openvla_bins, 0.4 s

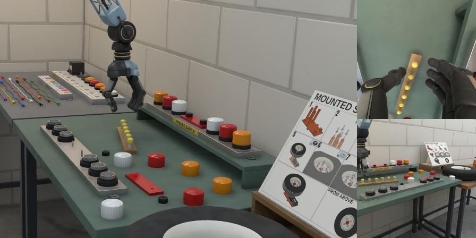R -207 -52 2222, 0 97 26, 90 -11 41, 51, tips 0 -38 176, 30 36 178, 0 36 178, -30 36 178. Camera 1448, 5 -97 -24

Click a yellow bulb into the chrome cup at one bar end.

129 134 130 128 128 128 86 128 128 128 128 128 128 128 128 128 128 128 128
